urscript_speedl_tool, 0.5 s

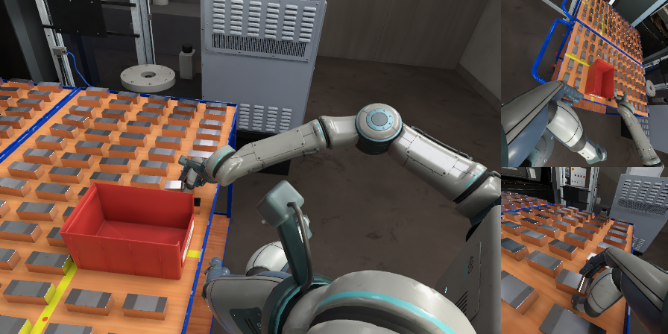R -139 628 688, -51 86 -4, -7 0 100, 40, tips 15 20 122, 24 75 123, 6 75 123, -9 31 78, -18 32 71. L 30 300 233, 23 37 90, 76 -64 8, 93, tips 15 10 122, 21 -103 119, 4 -105 123, -13 -106 119, -28 -102 98. Camera 1539, 5 62 78, 100 -8 0

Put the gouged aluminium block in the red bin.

speedl(in_tool([-0.002, 0.000, 0.004, 0.00, 0.00, 0.00]), a=5) # right
rq_move(177) # right
set_thumb([0.000, 0.010, 0.000]) # right
set_index([-0.001, -0.017, -0.001]) # right
set_middle([0.000, -0.009, 0.000]) # right
set_ring([0.000, 0.000, 0.000]) # right
set_little([0.000, 0.000, 0.000]) # right
speedl(in_tool([0.000, 0.000, 0.000, 0.00, 0.00, 0.00]), a=5) # left
rq_move(0) # left
set_thumb([0.000, 0.000, 0.000]) # left
set_index([0.000, 0.000, 0.000]) # left
set_middle([0.000, 0.000, 0.000]) # left
set_ring([0.000, 0.000, 0.000]) # left
set_little([0.000, 0.000, 0.000]) # left
